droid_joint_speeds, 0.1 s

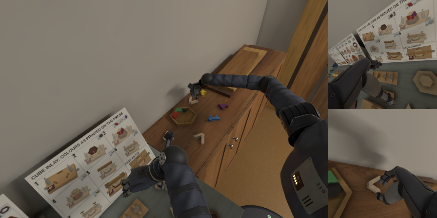R joints -26 76 26 84 47 -66 60, 417 -716 878, 1 0 -100, 44 -90 0, 26, tips 15 26 125, 23 67 126, 6 67 126, -10 40 66, -21 39 60. L joints 106 18 -95 88 70 -78 73, 610 7 1055, 0 0 -100, -100 0 0, 96, tips 15 12 123, 21 -106 124, 4 -106 125, -13 -107 122, -28 -104 102. Torso joints 658. Camera 472 272 1651, 13 -74 -66, -99 -10 -8

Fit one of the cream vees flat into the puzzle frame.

[0.00, -0.01, -0.02, -0.05, 0.00, 0.01, 0.02, 0.73, 0.000, 0.000, 0.000, 0.000, 0.000, 0.000, 0.000, 0.000, 0.000, 0.000, 0.000, 0.000, 0.000, 0.000, 0.000, 0.00, -0.01, 0.00, 0.00, 0.00, -0.01, 0.01, 0.00, 0.000, 0.000, 0.000, 0.000, 0.000, 0.000, 0.000, 0.000, 0.000, 0.000, 0.000, 0.000, 0.000, 0.000, 0.000, 0.000]
